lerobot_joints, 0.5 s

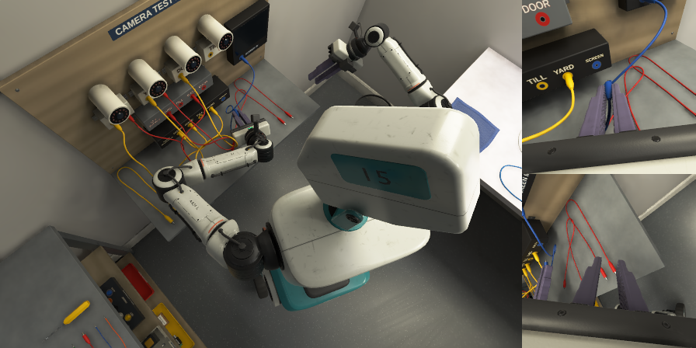R joints 74 45 -58 74 98 -82 -135, 598 -210 157, 19 54 -82, -28 -77 -57, 26. L joints 71 31 -95 115 7 -89 -84, 573 107 93, 88 8 -47, 9 -100 0, 11. Torso joints 342. Base. Camera 2 248 1038, 31 -15 -94, -32 -95 4
{"right_j1.pos": 73.8, "right_j2.pos": 44.8, "right_j3.pos": -57.8, "right_j4.pos": 74.0, "right_j5.pos": 98.0, "right_j6.pos": -81.6, "right_j7.pos": -135.1, "right_grip.pos": 20, "left_j1.pos": 71.0, "left_j2.pos": 30.5, "left_j3.pos": -95.0, "left_j4.pos": 115.4, "left_j5.pos": 7.3, "left_j6.pos": -89.1, "left_j7.pos": -84.1, "left_grip.pos": 8, "t1.pos": 341.6, "forward.pos": 0.0, "left.pos": 0.0, "turn_left.pos": 0.0}

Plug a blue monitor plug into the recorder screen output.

{"right_j1.pos": 73.8, "right_j2.pos": 44.8, "right_j3.pos": -57.7, "right_j4.pos": 74.0, "right_j5.pos": 98.0, "right_j6.pos": -81.6, "right_j7.pos": -135.1, "right_grip.pos": 20, "left_j1.pos": 68.3, "left_j2.pos": 16.7, "left_j3.pos": -94.6, "left_j4.pos": 96.8, "left_j5.pos": 2.1, "left_j6.pos": -101.1, "left_j7.pos": -77.0, "left_grip.pos": 0, "t1.pos": 341.6, "forward.pos": 0.0, "left.pos": 0.0, "turn_left.pos": 0.0}
